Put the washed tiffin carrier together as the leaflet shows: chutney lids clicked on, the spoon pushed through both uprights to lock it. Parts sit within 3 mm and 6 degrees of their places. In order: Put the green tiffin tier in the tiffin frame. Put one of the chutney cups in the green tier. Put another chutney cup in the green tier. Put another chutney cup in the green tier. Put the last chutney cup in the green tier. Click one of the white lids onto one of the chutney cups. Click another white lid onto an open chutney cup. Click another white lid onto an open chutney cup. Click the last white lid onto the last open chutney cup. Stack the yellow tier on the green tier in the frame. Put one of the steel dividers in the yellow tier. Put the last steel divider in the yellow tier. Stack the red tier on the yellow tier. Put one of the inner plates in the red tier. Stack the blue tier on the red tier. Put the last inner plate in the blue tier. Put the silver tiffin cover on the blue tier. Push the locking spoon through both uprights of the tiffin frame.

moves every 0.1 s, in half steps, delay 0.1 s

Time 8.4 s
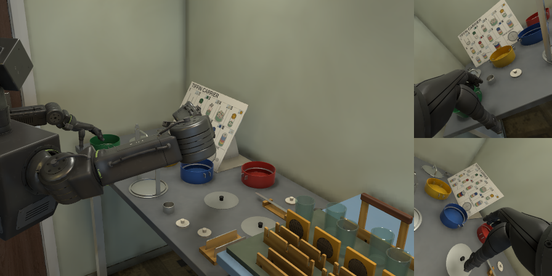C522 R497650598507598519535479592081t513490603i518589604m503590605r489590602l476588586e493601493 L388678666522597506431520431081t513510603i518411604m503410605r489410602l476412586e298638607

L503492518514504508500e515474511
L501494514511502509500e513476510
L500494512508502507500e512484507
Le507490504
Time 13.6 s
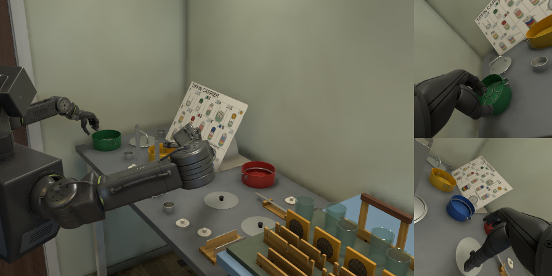C522 R496668598507598519535479592081t513490603i518589604m503590605r489590602l476588586e493618493 L379679704516597518438524426028t513481604i518441605m503440605r490440602l477438592e319643616

hold
hold
hold
L506512506500494500500
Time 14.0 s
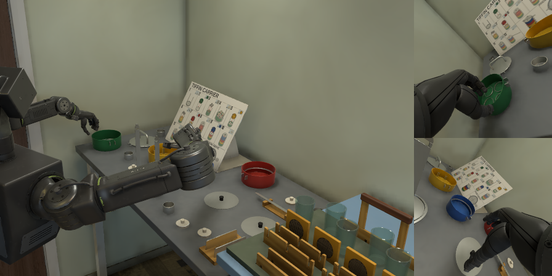C522 R496667597507598519535479592081t513490603i518589604m503590605r489590602l476588586e493618493 L379679704516597518438524426028t513481604i518441605m503440605r490440602l477438592e319643616

L513522514500490500500
L517526519500490500500
L514522515500490500500
L509512508
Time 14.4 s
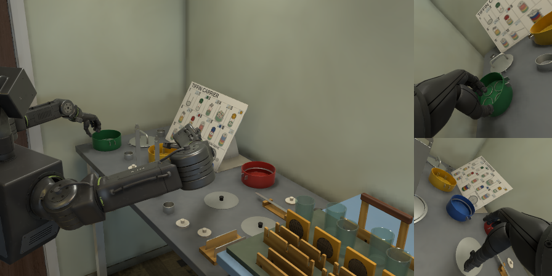C522 R497668597507598519535479592081t513490603i518589604m503590605r489590602l476588586e493618493 L381683707515597519441524423028t513481604i518441605m503440605r490440602l477438592e323644616

L503504502
hold
hold
hold
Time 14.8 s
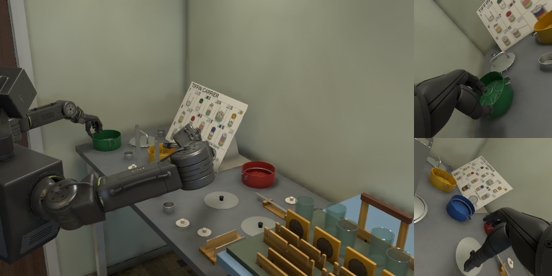C522 R496668597507598519535479592081t513490603i518589604m503590605r489590602l476588586e493618493 L381684708514597519443524421028t513481604i518441605m503440605r490440602l477438592e326645616

L499524497
L499546497503500499500
L499558497
L500550496
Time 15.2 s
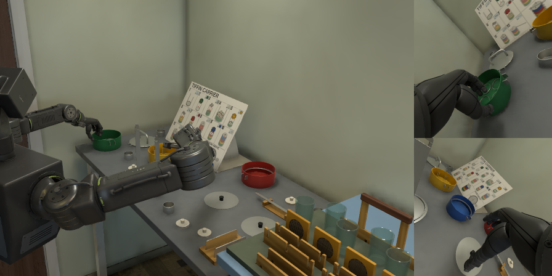C522 R497668597507598519535479592081t513490603i518589604m503590605r489590602l476588586e493618493 L381689708514597520443524422028t513481604i518441605m503440605r490440602l477438592e327647616

L500532496
hold
hold
hold
